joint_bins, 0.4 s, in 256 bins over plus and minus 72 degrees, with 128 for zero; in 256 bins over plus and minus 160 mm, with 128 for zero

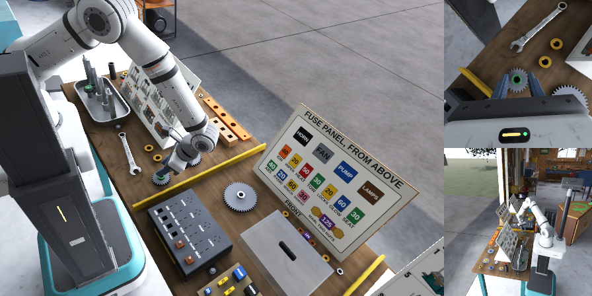R joints 131 48 99 0 69 -1, -222 -321 59, 38 43 -81, 76 -66 1, 39. Torso joints 578. Base. Camera -777 -122 774, 56 -43 -71, -49 -86 13

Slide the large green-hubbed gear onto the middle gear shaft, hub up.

129 131 129 127 125 127 90 128 128 128 128
